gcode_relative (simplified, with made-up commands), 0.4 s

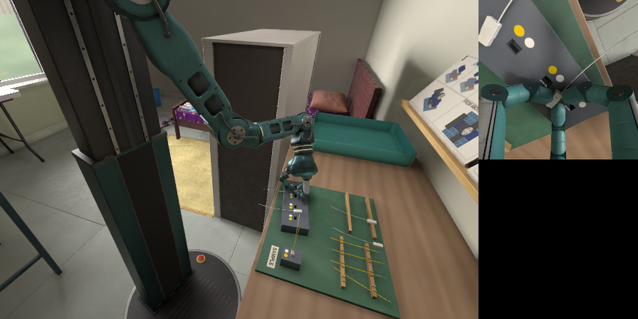R 314 339 39, 0 0 -100, -71 71 0, 13, tips 0 -16 136, 13 7 136, -12 7 136. Base. Camera 485 -271 572, -47 68 -55, 82 58 2

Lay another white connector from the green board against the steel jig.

G91 G1 X0.0 Y0.0 Z0.0 A0.0 B0.0 C0.0 S10.7
M100 (thumb) 0.0 -1.8 1.0
M100 (index) 1.0 2.0 2.1
